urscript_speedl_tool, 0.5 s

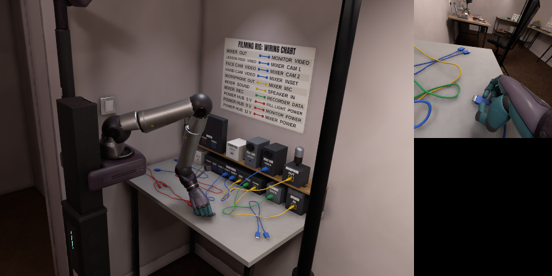R 54 853 1340, 39 91 11, 31 -2 -95, 3, tips 18 33 105, 18 60 106, 7 43 74, -10 40 66, -21 39 59. Base. Camera 858, 2 34 94, 100 -5 0

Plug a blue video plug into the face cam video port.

speedl(in_tool([-0.005, 0.001, 0.009, 0.00, 0.00, 0.00]), a=5)
rq_move(234)
set_thumb([-0.001, -0.014, 0.006])
set_index([-0.002, 0.017, 0.006])
set_middle([0.000, 0.000, 0.003])
set_ring([0.000, 0.000, 0.002])
set_little([-0.001, 0.000, 0.002])
set_base([0.000, 0.000, 0.000])
